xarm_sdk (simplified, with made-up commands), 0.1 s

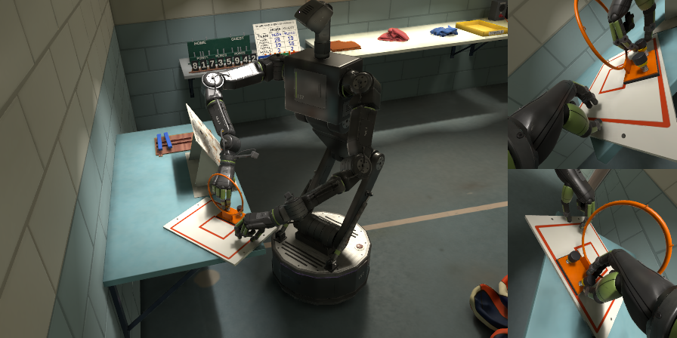R 551 -47 769, 8 -5 -100, 83 56 4, 20, tips 15 30 125, 24 65 126, 7 66 125, -10 40 66, -22 39 59. L 631 137 738, 26 -32 -91, -57 71 -41, 30, tips 15 -25 124, 24 -69 125, 6 -70 125, -10 -40 66, -22 -39 59. Base. Camera 1428 1037 1724, -59 -62 -51, -70 71 -6
right.set_servo_cartesian([550.6, -46.7, 769.4, 177.5, 4.9, 123.8])
right.set_gripper_position(180)
right.move_thumb(15.2, 29.8, 124.5)
right.move_index(23.7, 64.7, 125.9)
right.move_middle(6.5, 65.6, 125.3)
right.move_ring(-9.6, 39.9, 66.0)
right.move_little(-21.6, 39.4, 59.0)
left.set_servo_cartesian([630.6, 137.3, 738.4, -155.8, 0.3, -141.1])
left.set_gripper_position(262)
left.move_thumb(15.0, -24.8, 123.8)
left.move_index(24.0, -69.3, 125.3)
left.move_middle(6.5, -69.5, 125.0)
left.move_ring(-10.0, -40.3, 65.7)
left.move_little(-21.6, -39.0, 59.5)
base.move(0.0, 0.0, 0.0)

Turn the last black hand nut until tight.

right.set_servo_cartesian([550.6, -46.1, 769.0, 176.1, 3.3, 104.4])
right.set_gripper_position(146)
right.move_thumb(15.1, 34.5, 124.5)
right.move_index(23.7, 64.3, 125.9)
right.move_middle(6.5, 68.1, 125.3)
right.move_ring(-9.6, 39.9, 66.2)
right.move_little(-21.6, 39.4, 60.0)
left.set_servo_cartesian([628.2, 138.0, 729.4, -156.0, 0.2, -141.2])
left.set_gripper_position(373)
left.move_thumb(14.6, -12.0, 125.3)
left.move_index(24.0, -69.5, 125.3)
left.move_middle(6.4, -69.7, 125.1)
left.move_ring(-10.1, -40.4, 65.8)
left.move_little(-21.3, -39.1, 59.5)
base.move(0.0, -0.1, 0.0)
